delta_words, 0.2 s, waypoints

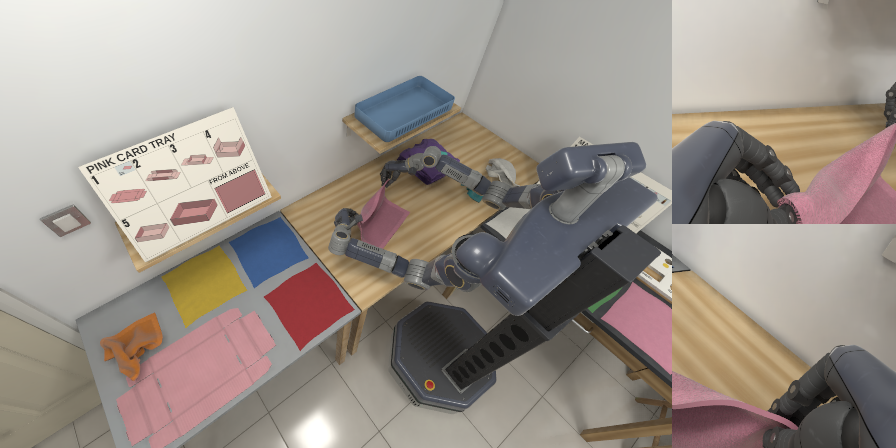R 242 1103 1010, -25 96 -15, -83 -14 54, 0, tips 16 38 126, 23 52 126, 4 53 126, -12 47 121, -28 49 109. L 111 1119 832, 62 64 45, 52 9 -85, 2, tips 13 -42 122, 21 -58 125, 4 -59 125, -13 -54 122, -27 -56 109. Base. Camera 1225, 2 81 58, 100 -2 0

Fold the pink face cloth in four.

R right 4 down 5 near 7 tipaway 2 ccw 1 tipleft 2 open 1t501523491i497487495m501493496r500501501l500500500 L right 4 down 4 near 7 tipaway 2 cw 1 tipleft 3 close 2t504489496i500507497m500503499r500500500l500500500
